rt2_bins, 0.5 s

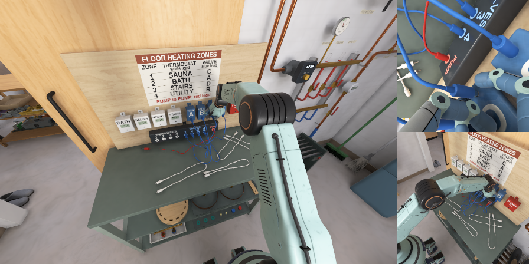R 707 -109 177, 42 1 -91, 91 3 42, 35, tips 0 27 100, 23 12 139, -22 10 139. Base. Camera 53 186 685, 72 -21 -66, -28 -96 0

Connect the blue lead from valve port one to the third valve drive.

0 128 128 128 128 128 128 198 128 129 130 125 126 132 134 125 131 128 128 128
